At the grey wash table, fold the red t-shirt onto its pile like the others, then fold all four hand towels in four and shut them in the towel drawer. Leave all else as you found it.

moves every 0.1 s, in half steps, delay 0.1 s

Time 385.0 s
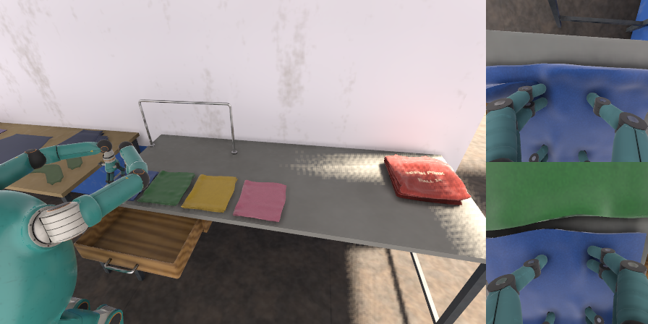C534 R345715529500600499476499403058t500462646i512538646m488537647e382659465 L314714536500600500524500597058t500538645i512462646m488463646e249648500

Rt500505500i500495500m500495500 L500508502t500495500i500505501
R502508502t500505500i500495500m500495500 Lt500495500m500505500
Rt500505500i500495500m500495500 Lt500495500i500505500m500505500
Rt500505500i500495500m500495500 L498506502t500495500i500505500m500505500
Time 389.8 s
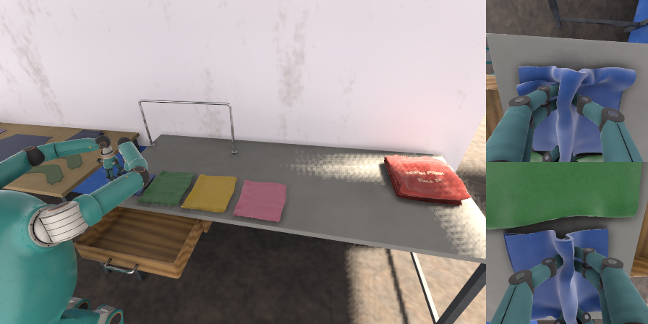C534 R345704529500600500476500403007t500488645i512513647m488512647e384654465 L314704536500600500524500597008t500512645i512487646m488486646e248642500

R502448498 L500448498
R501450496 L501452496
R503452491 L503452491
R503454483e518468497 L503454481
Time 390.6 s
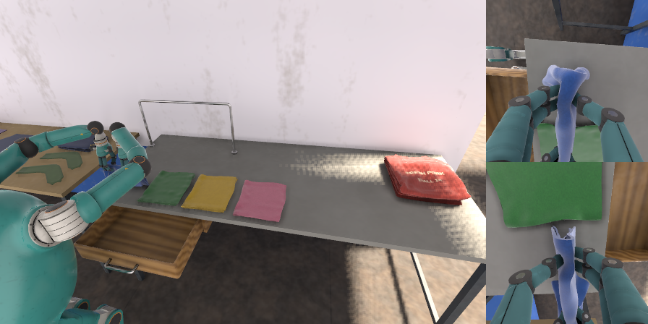C534 R346684522500600500476500403007t500488645i512513647m488512647e391641464 L315684530499600500524500597008t500512645i512486646m488486646e247632500

R502486487 L502486487500500498500
R501494494 L501494494
hold
R500500500
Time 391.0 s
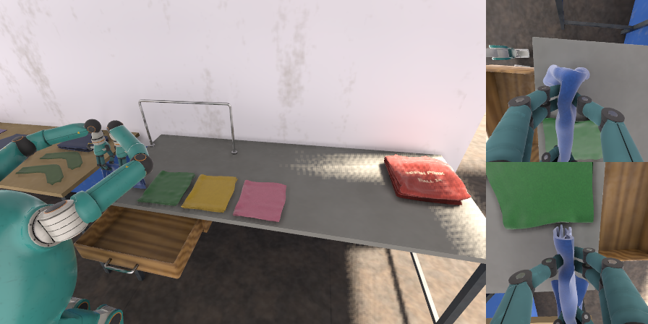C534 R347681520500600500476500403007t500488645i512513647m488512647e392639463 L316681527500600500524500597008t500512645i512486646m488486646e246630500

hold
hold
hold
hold
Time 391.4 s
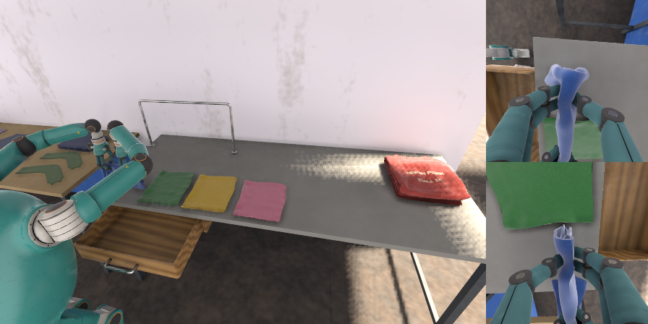C534 R347681520500600500476500403007t500488645i512513647m488512647e392639463 L316681527500600500524500597008t500512645i512486646m488486646e246630500

R500502498
hold
R500500500
hold
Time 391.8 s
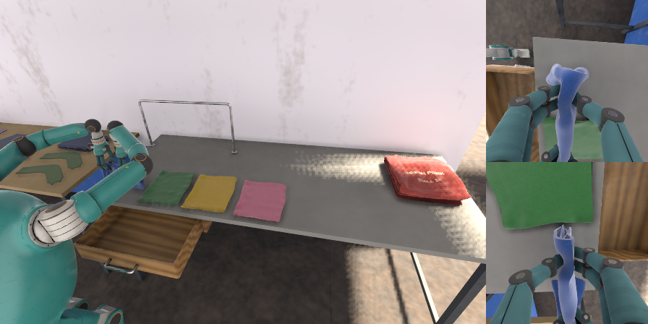C534 R347682519500600500476500403007t500488645i512513647m488512647e392639463 L316681527500600500524500597008t500512645i512486646m488486646e246630500

hold
hold
hold
hold
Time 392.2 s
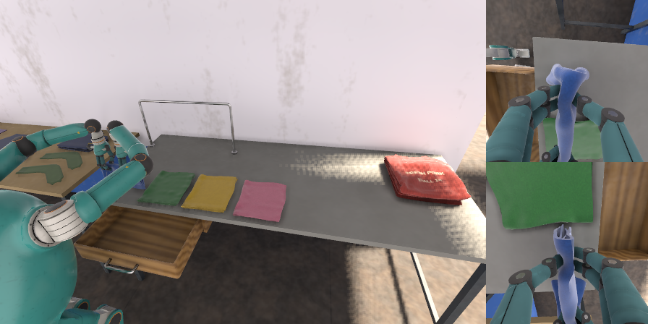C534 R347681520500600500476500403007t500488645i512513647m488512647e392639463 L316681527500600500524500597008t500512645i512486646m488486646e246630500

hold
hold
hold
hold
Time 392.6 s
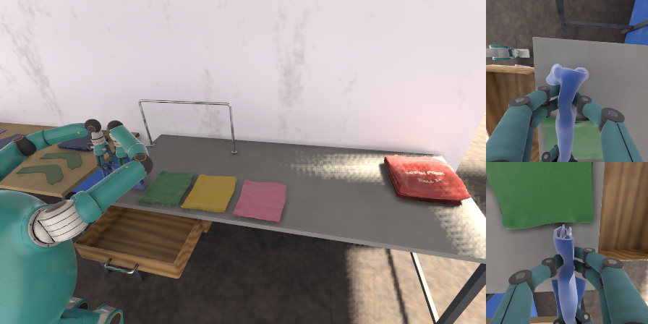C534 R347681519500600500476500403007t500488645i512513647m488512647e392639463 L316682527500600500524500597008t500512645i512486646m488486646e246630500

R502500498 L500500498
R501500494 L501500496
R502500489 L502500489
R503500483e515490493 L503500483
R504500477e522482488 L502500477
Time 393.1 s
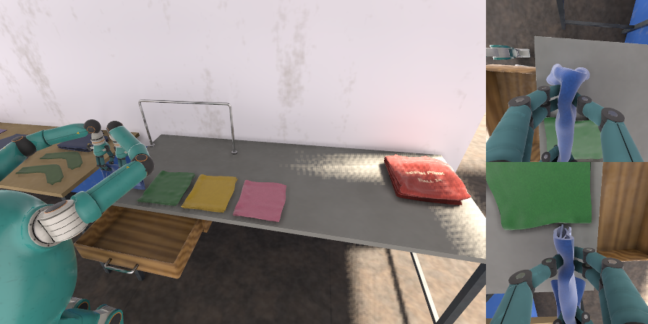C534 R347682517500600500476500403007t500488645i512513647m488512647e394639462 L316682525500600500524500597008t500512645i512486646m488486646e245631500

R503500473e522488488 L503500473
R503500469 L505500469
R506502462 L506502462
R507500456 L507500458
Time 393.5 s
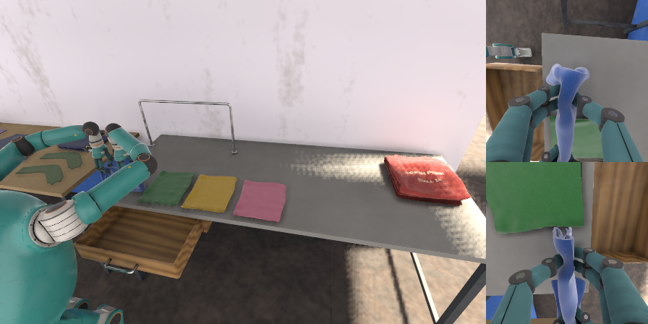C534 R348682509500600500476500403007t500488645i512513647m488512647e400638459 L317682517500600500524500597008t500512645i512486646m488486646e244631500

R506502452 L506502452
R505504448 L505504448
R506504444 L506504444
R506504442 L508504442
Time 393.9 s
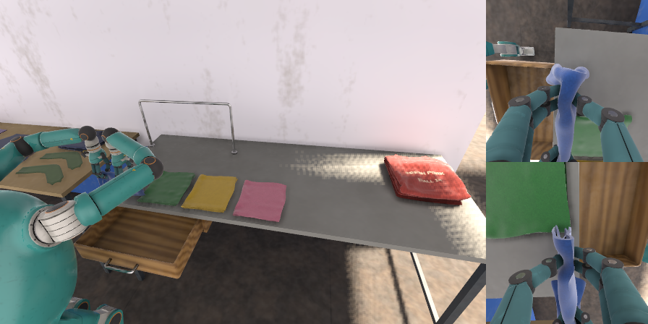C534 R350682497500600500476500403007t500488645i512513647m488512647e407639453 L319683505500600500524500597008t500512645i512486646m488486646e243631500

R506506440 L508504440
R504506442 L506506440
R502506443 L504506442
R500506443 L503506445
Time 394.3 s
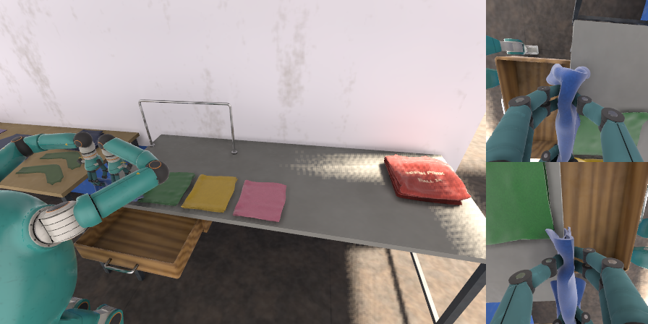C534 R350684486500600500476500403007t500488645i512513647m488512647e413640448 L320684493500600500524500597008t500512645i512486646m488486646e245631500

R501508445e521496478 L501508445
R501512445 L501512445
R501516445498500500500 L500516443496502503500
R501522445496500501500 L500522443
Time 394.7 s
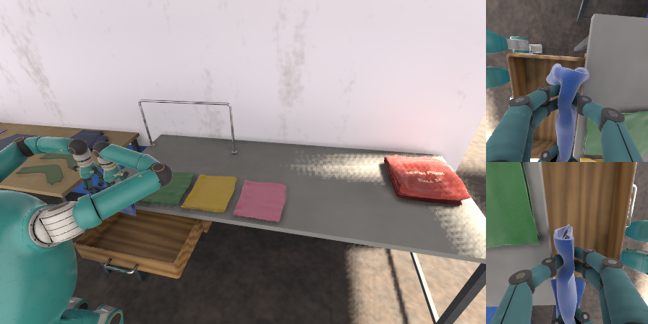C534 R350686473500600500476500403007t500488645i512513647m488512647e418640443 L320686481499600499524501597008t500511645i512486646m488486646e247632500

R501526445494500501500 L501526445494500501500
R499530445492500501500 L501530447492500501500
R497534450492500501500 L499532449492500501500
R498536454492500501500 L498534452492500501500e514516498
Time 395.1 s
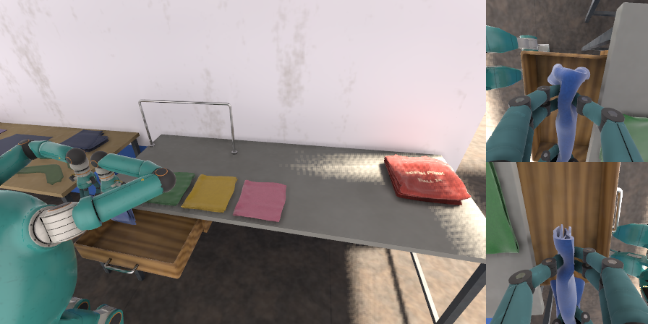C534 R350693461499600496476496403007t500488645i512513647m488512647e420643439 L319693469498600495524505597008t500511645i512486646m488486646e251636500

R496536456490500504500 L496536454492500501500t500488495
R495534460490500504500 L495536460492500501500
R496536464490500502500 L496536466490500502500
R495536470490500502500 L495536472490500504500
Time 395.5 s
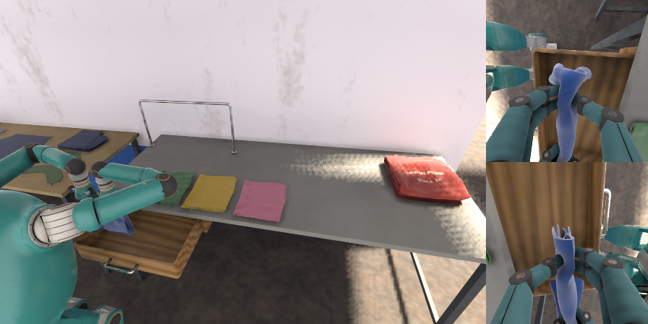C534 R350701452498599489476488404007t500488644i512513647m488512647e422648436 L318701460497599489524512596008t500511645i512486646m488486647e253641500

R494536475489500504500 L494536475489500504500
R494538477487500504500 L494538475486500502500
R494540479486500502500 L494540479484500503500
R495540483486500502500 L495540483484500503500
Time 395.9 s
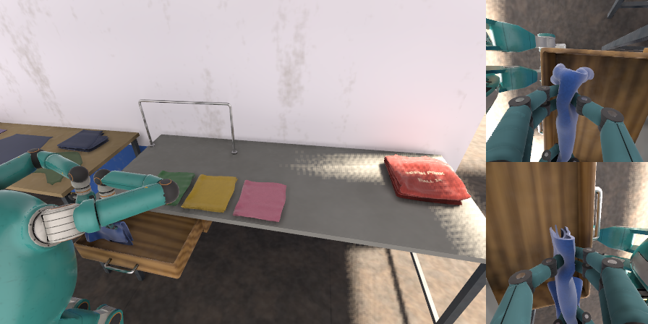C534 R348710446495597478476477406007t500489644i512513647m488512647e422654435 L317710453494597477523524594007t500510645i512486646m488486647e253649499

R496538489487500504500 L496538487486500502500
R499536494489500504500 L497536494490500504500
R502534502492500501500 L500534502492500503500
R504532510494500501500 L502532510492500501500
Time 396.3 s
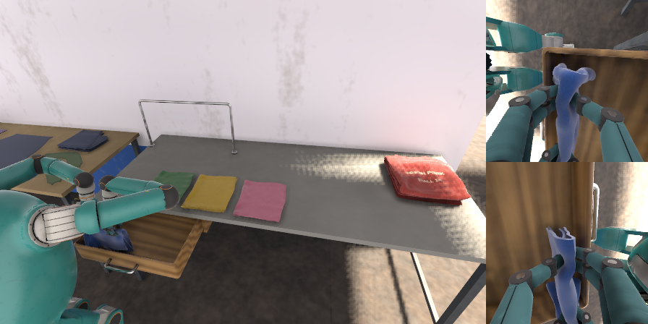C534 R348717445493595471476470408007t500489644i512513647m488512647e421660435 L317717452492595471523530592007t500510644i512485647m488486647e252656498

R505530517494500503500 L503530518494500501500
R506530521 L504530522496500501500
R506528521498500500500 L506530521496500501500
R506526523 L504528522
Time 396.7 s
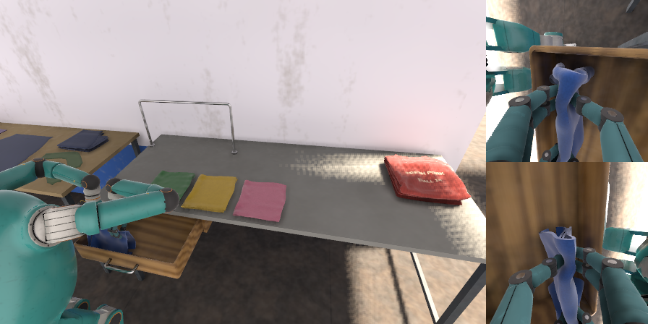C534 R349725449492594467477467409007t500489644i512513647m488512647e420663435 L318725457491594466523535591007t500510644i512485647m488485647e251660497

R506526523 L504526524502500500500
R506526523504500499500 L506526523506500499500
R506526523506500499500 L506526523506500499500
R506526525506500499500 L506526525506500497500
